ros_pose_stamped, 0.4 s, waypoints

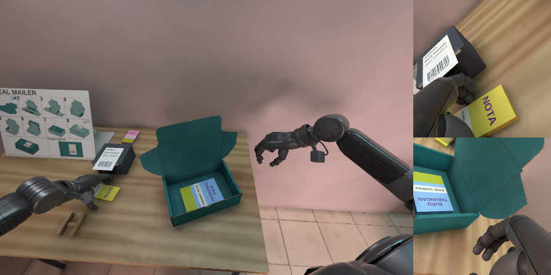R 372 -363 137, 6 6 -100, 72 69 8, 24, tips 15 27 124, 24 67 126, 6 66 125, -10 40 66, -21 39 59. L 513 221 14, 0 0 -100, -89 46 0, 93, tips 15 -5 124, 21 -122 113, 4 -103 125, -13 -111 120, -27 -79 109. Base. Camera 76 -29 612, 69 -25 -68, -34 -94 0
right_pose: {position: {x: 0.3722, y: -0.3629, z: 0.1373}, orientation: {x: 0.391, y: 0.920, z: 0.039, w: 0.014}}
right_gripper: {position: 0.0241}
right_thumb: {thumb_x: 0.0151, thumb_y: 0.0274, thumb_z: 0.1244}
right_index: {index_x: 0.0238, index_y: 0.0665, index_z: 0.1258}
right_middle: {middle_x: 0.0058, middle_y: 0.0665, middle_z: 0.1249}
right_ring: {ring_x: -0.0098, ring_y: 0.0398, ring_z: 0.0663}
right_little: {little_x: -0.0211, little_y: 0.0386, little_z: 0.0593}
left_pose: {position: {x: 0.5128, y: 0.2214, z: 0.0141}, orientation: {x: -0.520, y: 0.854, z: 0.001, w: 0.001}}
left_gripper: {position: 0.0930}
left_thumb: {thumb_x: 0.0153, thumb_y: -0.0047, thumb_z: 0.1244}
left_index: {index_x: 0.0211, index_y: -0.1221, index_z: 0.1134}
left_middle: {middle_x: 0.0038, middle_y: -0.1034, middle_z: 0.1249}
left_ring: {ring_x: -0.0127, ring_y: -0.1110, ring_z: 0.1198}
left_little: {little_x: -0.0273, little_y: -0.0789, little_z: 0.1093}
base: {forward: 0.0000, left: 0.0000, turn_left: 0.000}

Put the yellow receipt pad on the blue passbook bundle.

right_pose: {position: {x: 0.3724, y: -0.3632, z: 0.1371}, orientation: {x: 0.391, y: 0.920, z: 0.039, w: 0.014}}
right_thumb: {thumb_x: 0.0154, thumb_y: 0.0280, thumb_z: 0.1241}
right_index: {index_x: 0.0238, index_y: 0.0665, index_z: 0.1259}
right_middle: {middle_x: 0.0058, middle_y: 0.0663, middle_z: 0.1248}
right_ring: {ring_x: -0.0099, ring_y: 0.0399, ring_z: 0.0669}
right_little: {little_x: -0.0208, little_y: 0.0386, little_z: 0.0593}
left_pose: {position: {x: 0.5130, y: 0.2209, z: 0.0134}, orientation: {x: -0.520, y: 0.854, z: 0.001, w: 0.000}}
left_gripper: {position: 0.0817}
left_thumb: {thumb_x: 0.0152, thumb_y: -0.0167, thumb_z: 0.1244}
left_index: {index_x: 0.0211, index_y: -0.1221, index_z: 0.1135}
left_middle: {middle_x: 0.0039, middle_y: -0.1044, middle_z: 0.1248}
left_ring: {ring_x: -0.0126, ring_y: -0.1112, ring_z: 0.1197}
left_little: {little_x: -0.0273, little_y: -0.0761, little_z: 0.1091}
